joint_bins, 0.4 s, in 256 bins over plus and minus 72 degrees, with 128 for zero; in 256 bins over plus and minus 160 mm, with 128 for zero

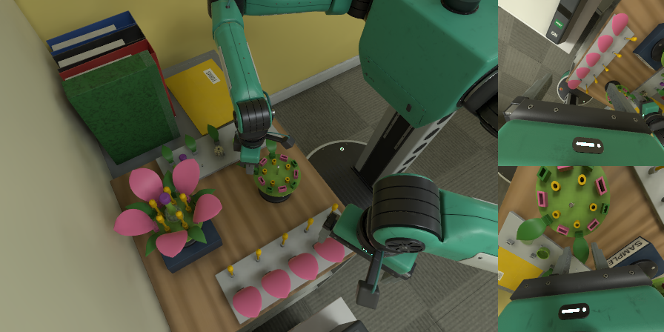R joints 94 23 -98 98 -89 83 -70, 575 -42 942, 2 -1 -100, 58 81 1, 40. L joints 122 52 -104 97 -70 99 -112, 576 319 1158, 0 0 -100, 42 -91 0, 110. Torso joints 611. Base. Camera 799 349 1716, -24 -43 -87, -87 50 -1

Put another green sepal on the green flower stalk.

131 141 129 133 131 131 141 96 128 128 128 128 128 128 128 255 128 128 128 128
